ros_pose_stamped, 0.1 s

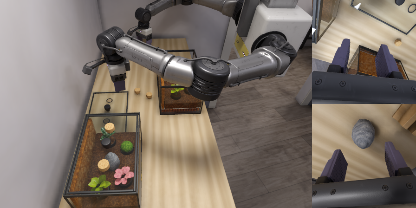R 592 -283 94, 0 0 -100, 76 -65 0, 69. L 631 321 246, 0 0 -100, 36 -93 0, 48. Base. Camera 459 935 739, 3 -72 -70, -100 -5 0
right_pose: {position: {x: 0.5923, y: -0.2831, z: 0.0944}, orientation: {x: 0.908, y: 0.419, z: -0.001, w: 0.001}}
right_gripper: {position: 0.0693}
left_pose: {position: {x: 0.6314, y: 0.3214, z: 0.2462}, orientation: {x: 0.983, y: 0.183, z: 0.000, w: 0.000}}
left_gripper: {position: 0.0478}
base: {forward: 0.0000, left: 0.0000, turn_left: 0.000}

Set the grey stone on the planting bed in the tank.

right_pose: {position: {x: 0.5961, y: -0.2790, z: 0.0704}, orientation: {x: 0.908, y: 0.419, z: -0.001, w: 0.001}}
right_gripper: {position: 0.0642}
left_pose: {position: {x: 0.6315, y: 0.3214, z: 0.2465}, orientation: {x: 0.983, y: 0.184, z: 0.000, w: 0.000}}
base: {forward: 0.0002, left: -0.0003, turn_left: 0.001}
